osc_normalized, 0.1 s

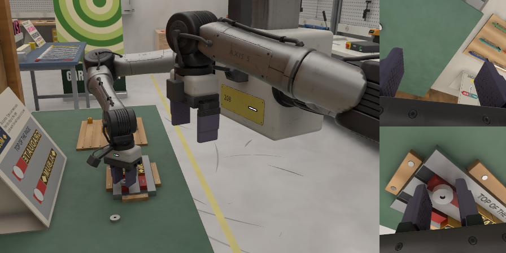R 414 -98 43, 0 0 -100, 56 -83 0, 34. L 380 251 309, 0 0 -100, 0 100 0, 94. Base. Camera 706 846 551, -44 -83 -34, -88 47 0

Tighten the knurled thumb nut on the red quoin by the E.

[-0.003, 0.002, 0.005, -0.002, -0.002, 0.179, 0.27, 0.000, 0.000, 0.000, 0.000, 0.000, 0.000, -1.00, 0.000, 0.000, 0.000]
